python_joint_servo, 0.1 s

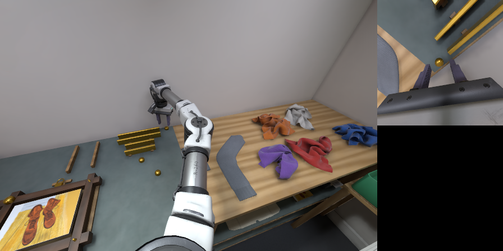R joints 31 92 -88 49 -90 93 -132, 917 -80 910, -1 0 -100, 51 86 -1, 46. Torso joints 625. Base. Camera 251 -25 1427, 74 -23 -64, -30 -96 0
arm.servo_j([0.543, 1.600, -1.536, 0.855, -1.573, 1.627, -2.297])
arm.gripper.move(0.046)
torso.move(0.625)
base.move(0.000, 0.000, 0.000)

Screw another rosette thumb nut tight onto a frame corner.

arm.servo_j([0.553, 1.594, -1.541, 0.869, -1.584, 1.605, -2.372])
arm.gripper.move(0.038)
